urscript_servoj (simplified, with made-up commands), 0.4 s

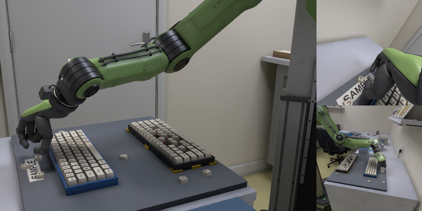R joints 16 43 67 -77 98, 463 -625 46, 21 -12 -97, -24 -97 6, 14, tips 17 26 106, 17 68 108, 7 43 74, -10 40 66. Torso joints 790. Base. Camera 1009 -80 364, -88 -38 -28, -39 92 1
servoj([0.2760, 0.7571, 1.1688, -1.3453, 1.7084])
rq_move(218)
set_thumb([0.017, 0.026, 0.106])
set_index([0.017, 0.068, 0.108])
set_middle([0.007, 0.043, 0.074])
set_ring([-0.010, 0.040, 0.066])
set_torso([0.790])
set_base([0.000, 0.000, 0.0000])

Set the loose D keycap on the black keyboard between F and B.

servoj([0.3322, 0.7344, 1.0534, -1.2634, 1.6659])
rq_move(217)
set_ring([-0.010, 0.040, 0.065])
set_base([0.000, 0.000, -0.0008])
